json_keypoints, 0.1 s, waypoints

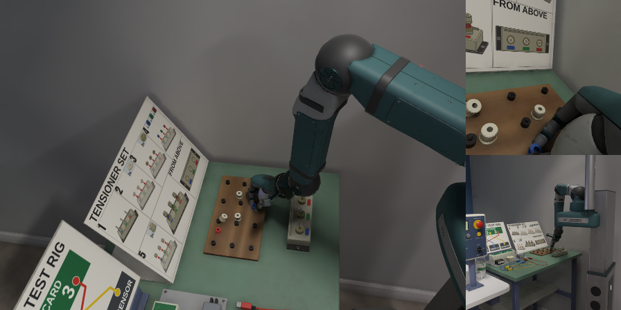R 465 -330 885, 29 13 -95, 42 -91 0, 2, tips 15 34 124, 16 59 125, 7 44 70. Camera 476 310 1824, 4 -66 -75, -100 1 -6
{"arm": {"points": [430.4, -346.2, 999.0, 460.1, -320.0, 885.2, 469.4, -340.3, 885.1], "thumb": [15.0, 34.2, 124.4], "index": [15.6, 59.2, 125.3], "middle": [6.6, 43.9, 69.6]}}

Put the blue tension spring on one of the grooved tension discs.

{"arm": {"points": [430.2, -346.3, 999.5, 460.6, -320.9, 885.8, 469.0, -339.0, 885.8], "thumb": [15.7, 39.4, 123.0], "index": [16.1, 54.1, 123.7], "middle": [6.6, 43.9, 67.2]}}
